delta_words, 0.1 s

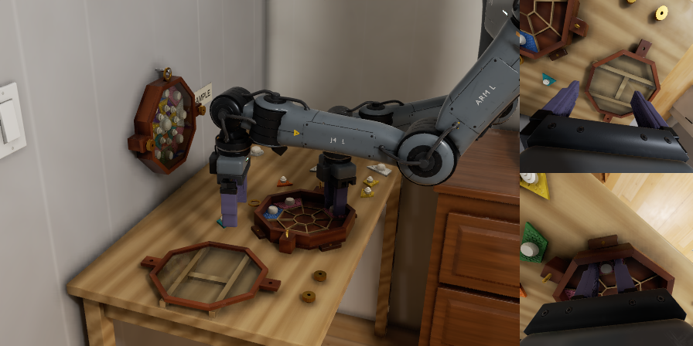R 179 690 1318, 0 100 0, 40 0 -91, 30. L -50 581 1102, 0 100 0, -15 0 -99, 94. Base. Camera 719, 0 42 91, 100 0 0

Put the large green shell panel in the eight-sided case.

R right 1 up 22 away 1 ccw 1 open 10
